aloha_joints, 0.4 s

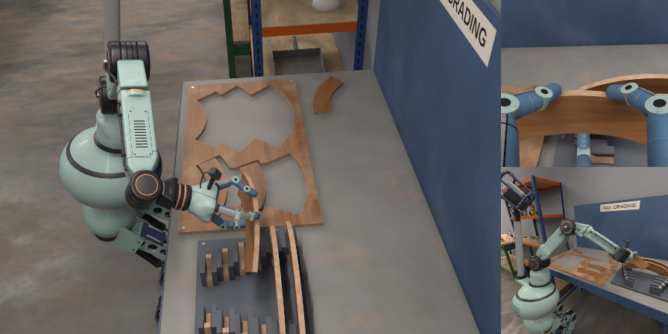R joints 77 38 80 84 76 5, 345 -553 188, 92 6 -39, -15 -85 -50, 67, tips 0 -38 146, 31 19 145, -43 23 147. Torso joints 180. Base. Camera 353 -1494 1115, 0 76 -65, 100 -4 -5
[1.348, 0.671, 1.404, 1.462, 1.334, 0.091, 0.47, 0.000, -0.038, 0.146, 0.031, 0.019, 0.145, -0.043, 0.023, 0.147, 0.180, 0.000, 0.000, 0.000]

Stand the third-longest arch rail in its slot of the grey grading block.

[1.378, 0.955, 1.107, 1.739, 1.454, -0.001, 0.36, -0.001, -0.031, 0.144, 0.022, 0.021, 0.143, -0.023, 0.011, 0.142, 0.180, 0.000, 0.000, 0.000]
